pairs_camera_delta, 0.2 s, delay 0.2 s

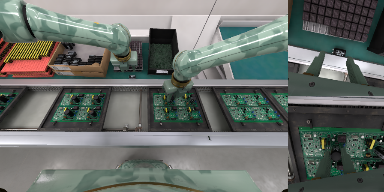R 139 10 479, 0 54 84, 97 -21 13, 24. L -84 -142 518, 1 22 98, 100 -1 -1, 50. Base. Head 0 57. Camera 497, 0 -54 -84

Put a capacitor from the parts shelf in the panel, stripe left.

R: position x=+1 y=+1 z=+0 rotation rx=+0.0 ry=+0.1 rz=+0.0 grip=+10 | L: position x=+0 y=+0 z=+1 | base forward=+0 left=+0 turn_left=+0.0
